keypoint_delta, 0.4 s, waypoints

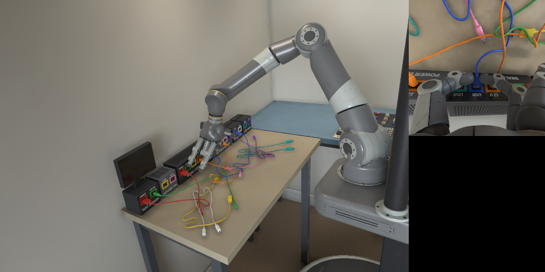R -50 605 1159, -22 97 4, -53 -8 -85, 10, tips 0 -18 157, 30 126 156, 0 16 159, -30 122 159. Base. Camera 653, -5 40 92, 99 13 0

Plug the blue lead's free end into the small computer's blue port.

R497500502494498492505500510t500512494i500500500m500480489r500500500 B500500500
